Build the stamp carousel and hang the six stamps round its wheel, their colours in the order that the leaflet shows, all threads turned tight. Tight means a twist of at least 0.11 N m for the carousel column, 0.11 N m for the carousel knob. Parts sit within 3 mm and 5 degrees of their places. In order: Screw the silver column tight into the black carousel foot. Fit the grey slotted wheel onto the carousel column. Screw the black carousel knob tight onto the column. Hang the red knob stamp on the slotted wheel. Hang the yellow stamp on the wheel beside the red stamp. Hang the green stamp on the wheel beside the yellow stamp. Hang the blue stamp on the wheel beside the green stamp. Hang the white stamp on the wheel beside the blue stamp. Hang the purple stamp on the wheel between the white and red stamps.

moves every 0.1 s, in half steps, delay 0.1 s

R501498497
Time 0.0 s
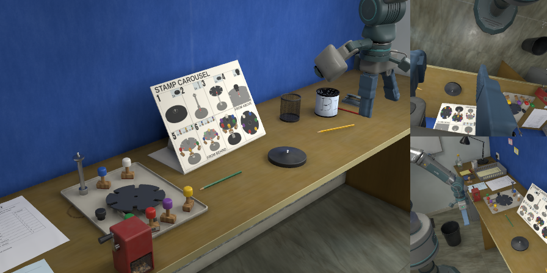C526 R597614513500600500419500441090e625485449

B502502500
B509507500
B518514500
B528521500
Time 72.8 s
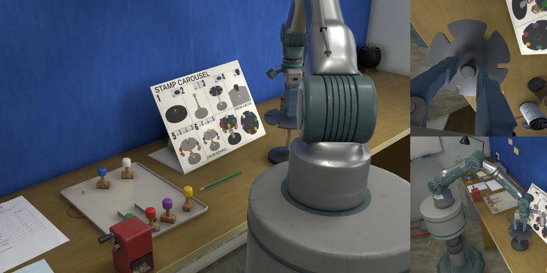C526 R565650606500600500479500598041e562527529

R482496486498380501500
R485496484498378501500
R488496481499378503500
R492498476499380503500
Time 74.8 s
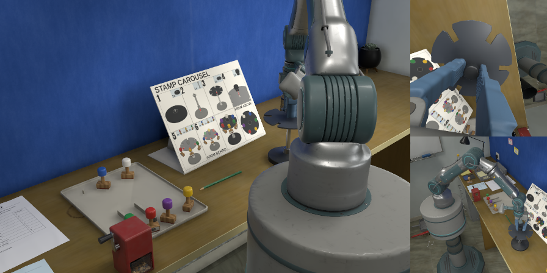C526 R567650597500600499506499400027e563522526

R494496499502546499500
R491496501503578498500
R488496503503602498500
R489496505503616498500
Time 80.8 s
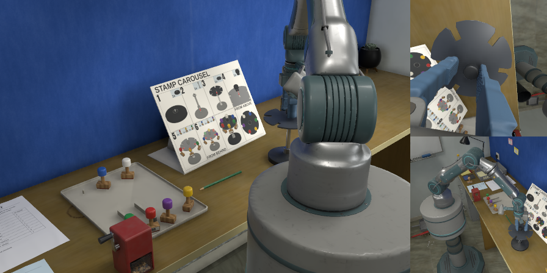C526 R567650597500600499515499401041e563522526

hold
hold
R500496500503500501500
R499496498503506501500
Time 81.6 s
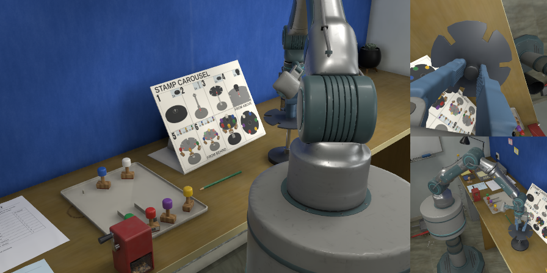C526 R566650597500600499477499403027e563523526

R488496507503622498500
R489496509503624498500
R493496511503624498500
R496496512503626498500
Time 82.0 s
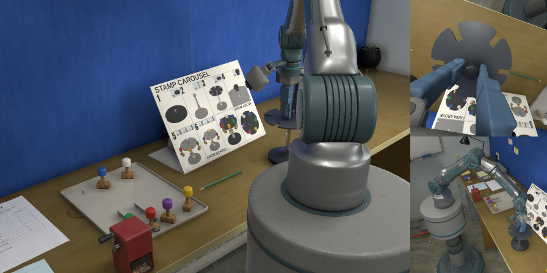C526 R563650599500600498412499453027e562524527

R500496514503624498500
R501496513502624496500
R506496513502624496500
R509496511501624494500
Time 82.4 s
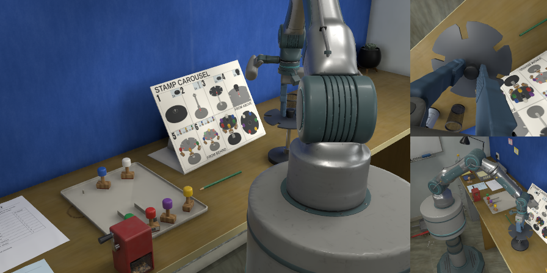C526 R563650602498600499407499537027e562525528

R513496509501624494500
R514496508501624494500
R517496504500624496500
R516496499498624497500
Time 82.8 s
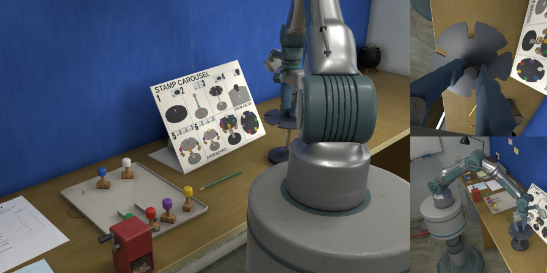C526 R565650604499600501468499595028e563526529

R517496497498624497500
R516496495498622497500
R515496490496622498500
R513496487496622498500
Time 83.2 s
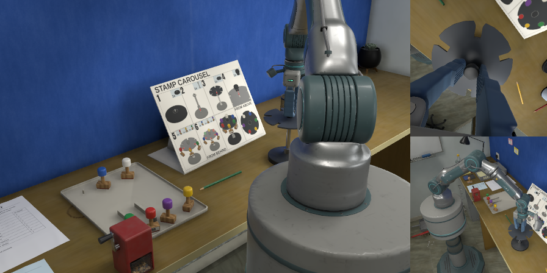C526 R568650604499600501551499586028e564526528

R510496486497620499500
R508496486497610499500
R504496488497586499500
R501496490497560499500
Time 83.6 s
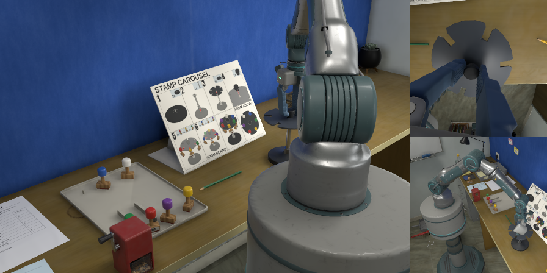C526 R570650602500600501596500528027e565525528

R500496493498530501500
hold
R500496496498502501500
hold
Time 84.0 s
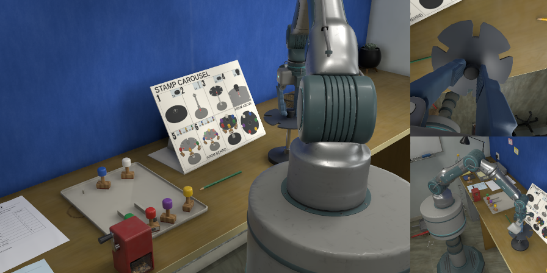C526 R570650601500600500599500515027e565525528

hold
hold
R501496497500500500513
hold
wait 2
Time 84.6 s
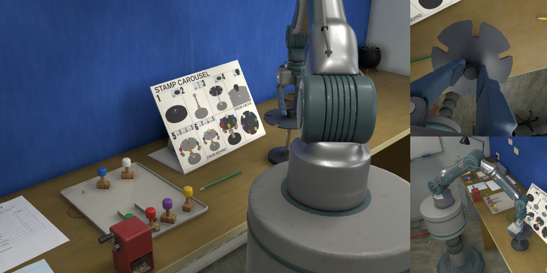C526 R570650601500600500599500514041e565525528

R498498497
hold
R500496500501482502500
R506496506501454502500
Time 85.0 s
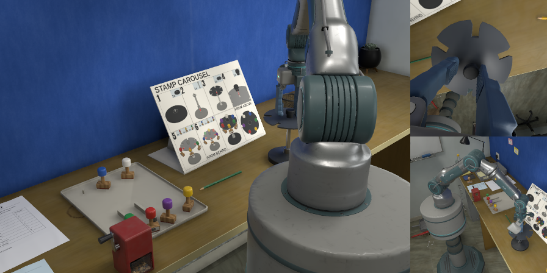C526 R570650601500600500598500518041e565525528

R506496513500420500500
R500498514500396500500
R488498515500382500500
R483496511501376502500
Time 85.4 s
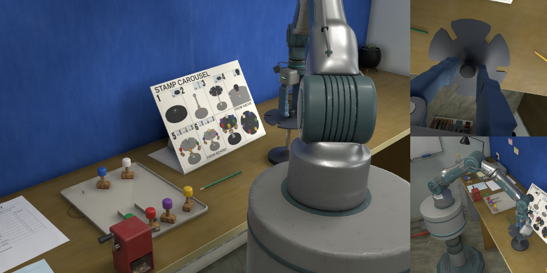C526 R570650604500600499567500574041e565527529

R481494507501376502500
R479496501501376502500
R477498498500376500500
R478498495500376500500
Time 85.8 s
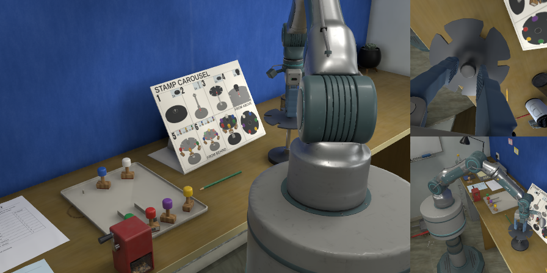C526 R567650606500600500497500600041e563528530

R481496488501378502500
R483496485499378503500
R486496481499376503500
R489496479498376501500
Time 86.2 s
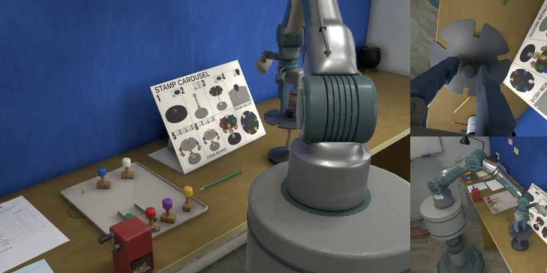C526 R562650604500600500416500554041e561526529

R494498475500376500500
R498496475501376502500
R504496476499376503500
R508496479498378501500
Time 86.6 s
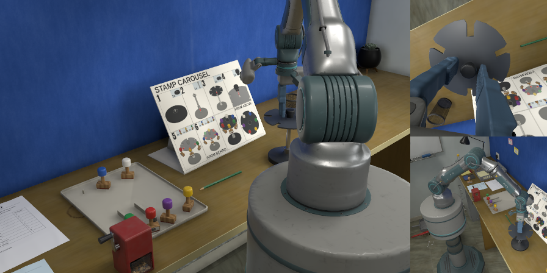C526 R562650599500600501404500471041e561523526

R511498479498378501500
R514498482498376501500
R518496487500378500500
R518496491500384500500
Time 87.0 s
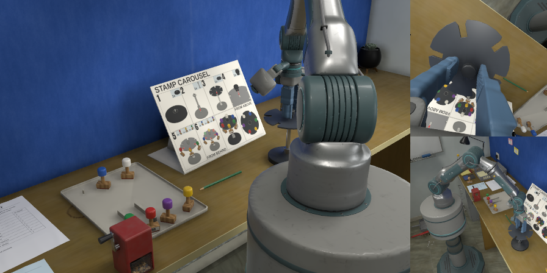C526 R565650596500600501459500409041e562521525

R514496496500402500500
R510498505499426498500
R505498508499456498500
R503498505499480498500
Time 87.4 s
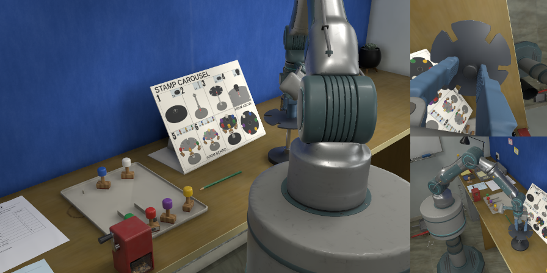C526 R567650597500600500513500401041e563522526

R501496502500496500460
R500496500
hold
hold
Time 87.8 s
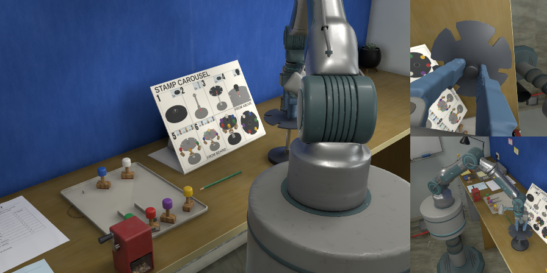C526 R567650597500600499515499401028e563523526

hold
hold
R497496499503516501500
R494496499503544501500
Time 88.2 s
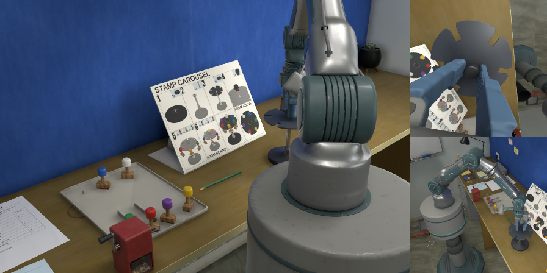C526 R567650597500600499512499401027e563523526

R491496501503574498500
R489496502503600498500
R489496505503614498500
R488496507504620500500
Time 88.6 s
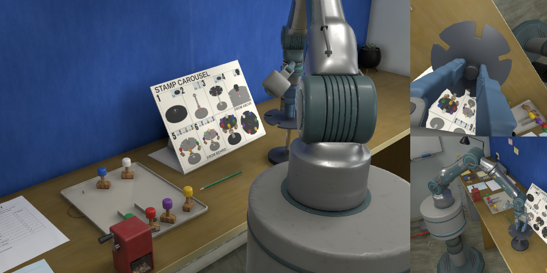C526 R565650597500600499452499412027e562523526

R492496510503620498500
R493496511503620498500
R497498514503618498500
R500498514502618496500
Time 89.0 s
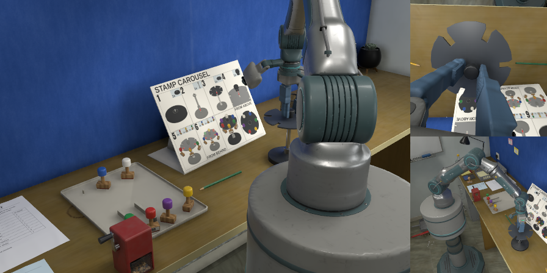C526 R563650600499600499403499476027e562524527

R504498514502620496500
R506498513503620493500
R509498511501620494500
R511498510501618494500
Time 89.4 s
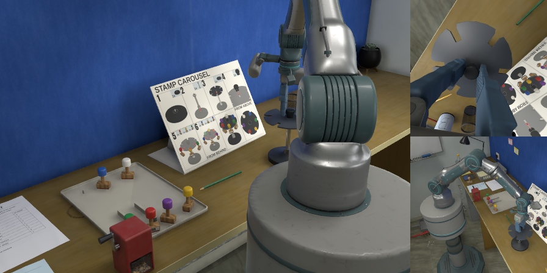C526 R563650602499600500417499555027e562526528

R514498508500620496500
R515498505500620496500
R517498501500620496500
R518498498497618495500
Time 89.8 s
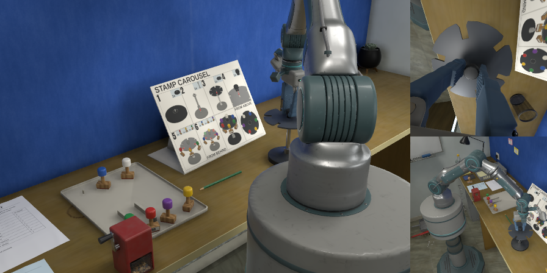C526 R566650604499600501484499599027e563526529

R516498495498616497500
R515498493498610497500
R512498493497594499500
R509498492497570499500
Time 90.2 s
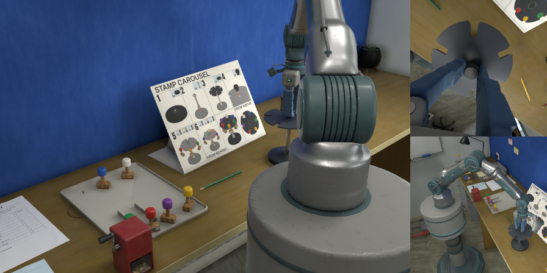C526 R568650604500600501549499587028e564526529

R505498492497544499500
R500498496499522498500
R499498498
R499498498500504500500
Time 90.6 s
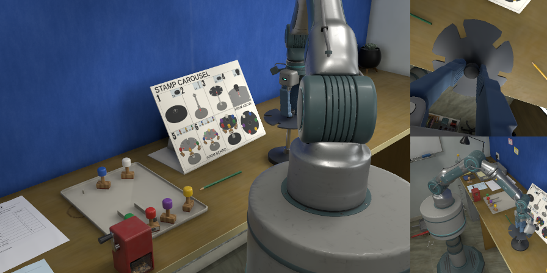C526 R569650603500600500569500572027e564526529

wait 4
R499498498500502500514
hold
hold
hold
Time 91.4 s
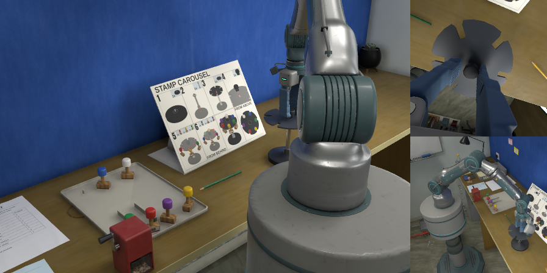C526 R569650603500600500570500572041e564527529

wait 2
R501492497
R503482501
R504456502
R502424499
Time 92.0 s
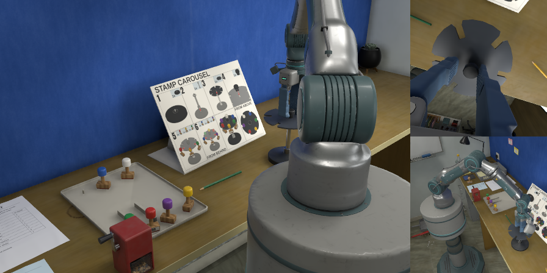C526 R569648604500600500570500571041e565525528

R484414482500496500500
R455428455500488500500
R429460431500480500496
R418486422500476500500
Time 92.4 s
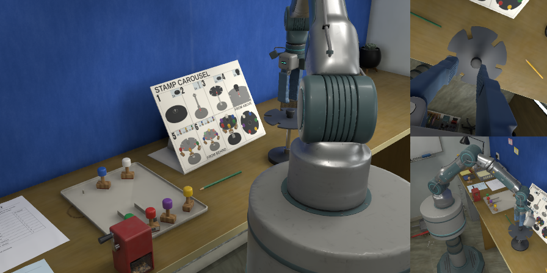C526 R564634599500600500566500575041e560514519

R416506418498474501500
R416516418498474501500
R416518418498476501500
R416520418498476501500
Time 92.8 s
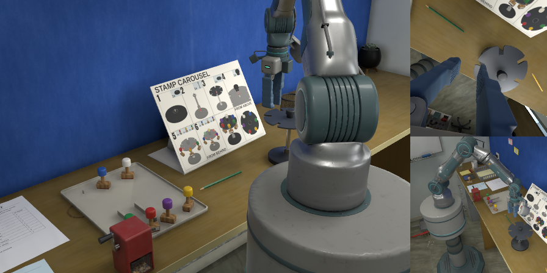C526 R547636583500600500552500585037e552507512

R416520418500476500500
R416520418500474500500
R416518418498474501500
R416520418498476501500
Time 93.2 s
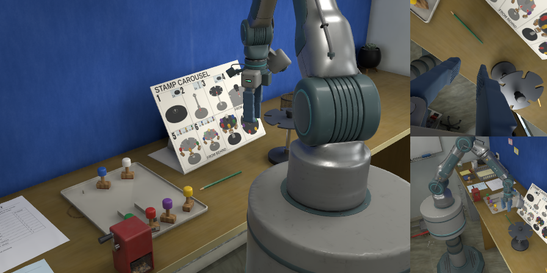C526 R530640567501600500536499593037e543503506

R416520418499476503500
R416520418499476503500
R417518420498476501500
R417520420498476501500
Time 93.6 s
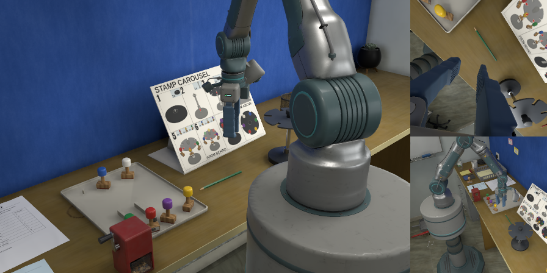C526 R513645551501600500520500598037e533502501

R417520420498476501500
R417520420499476503500
R417520420499474503500
R416520418498474501500
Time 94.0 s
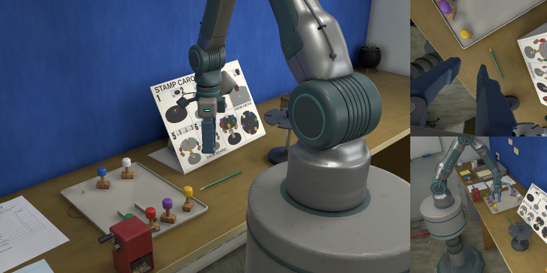C526 R496649536501600500503500600037e521503496

R417522420498476501500
R415520421499476503500
R418520422499476503500
R419520423498476501500
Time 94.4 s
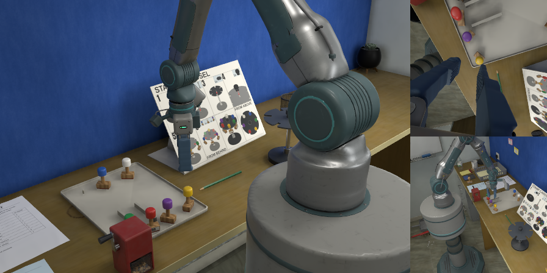C526 R479654520501600500486500599037e509505489

R425520429498478501500
R432518437499480503500
R446518449499484503500
R462524465499488503500
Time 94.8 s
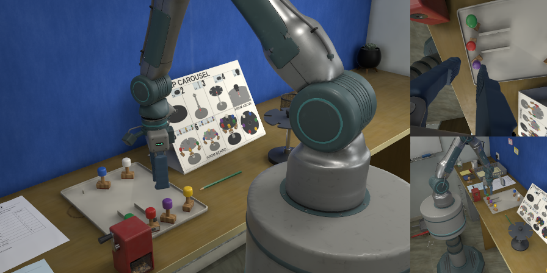C526 R465658506501600501471500596037e499509482

R478528481498494501500
R493524493498496501500
R501514497
hold
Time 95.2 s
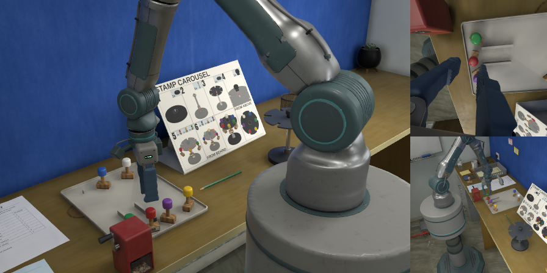C526 R460664503501600500466500594037e494513482

R502500499
hold
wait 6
R506498501
R507498503
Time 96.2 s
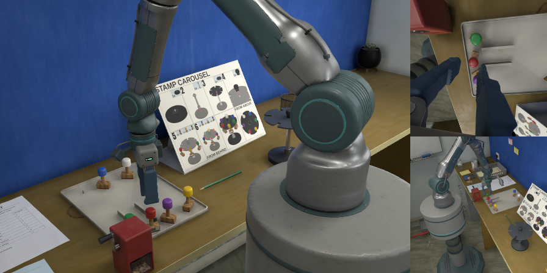C526 R460664502501600500466500594037e494513482

hold
hold
hold
R498518501
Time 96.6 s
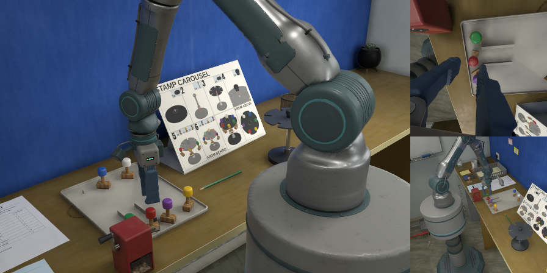C526 R461664503500600500466500594037e494513483

R498540504
R499552503
R503546501
R504534495
